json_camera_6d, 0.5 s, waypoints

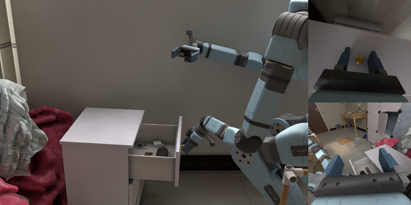R 143 -232 1722, -52 37 -77, -86 -27 44, 94. L 159 225 1734, -59 73 34, -9 36 -93, 48. Camera 916, 1 -93 -36
{"right": {"position": [0.143, -0.232, 1.722], "rotation": [0.045, -0.890, -0.455, -0.855, -0.269, 0.443], "gripper": 0.094}, "left": {"position": [0.159, 0.225, 1.734], "rotation": [0.801, 0.581, 0.142, -0.094, 0.357, -0.929], "gripper": 0.048}}

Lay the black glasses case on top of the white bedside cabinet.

{"right": {"position": [0.143, -0.232, 1.722], "rotation": [0.045, -0.890, -0.455, -0.855, -0.269, 0.443], "gripper": 0.094}, "left": {"position": [0.191, 0.174, 1.708], "rotation": [0.863, 0.376, 0.336, 0.143, 0.457, -0.878], "gripper": 0.069}}
